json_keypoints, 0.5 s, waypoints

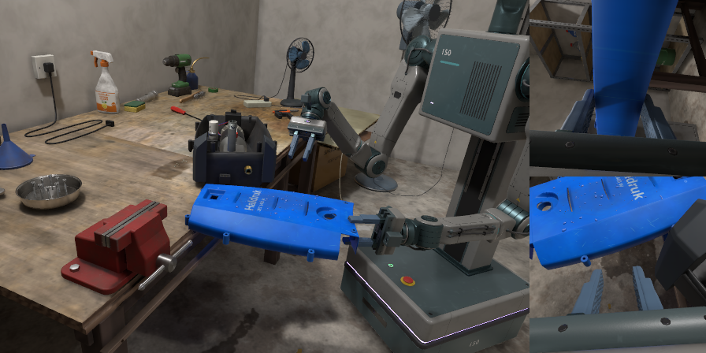R 574 -134 687, 52 55 -66, 71 -70 -3, 34. L 571 162 606, 98 -21 7, 6 -2 -100, 51. Camera 1095 790 1087, -37 -83 -41, -92 38 8
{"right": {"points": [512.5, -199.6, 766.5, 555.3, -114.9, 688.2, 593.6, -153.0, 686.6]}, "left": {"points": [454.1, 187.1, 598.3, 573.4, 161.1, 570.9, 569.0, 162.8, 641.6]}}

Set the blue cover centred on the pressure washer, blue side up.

{"right": {"points": [526.5, -158.1, 687.9, 537.3, -57.8, 617.4, 587.4, -78.0, 617.2]}, "left": {"points": [454.3, 187.1, 598.8, 573.3, 161.5, 576.5, 569.3, 162.4, 637.4]}}
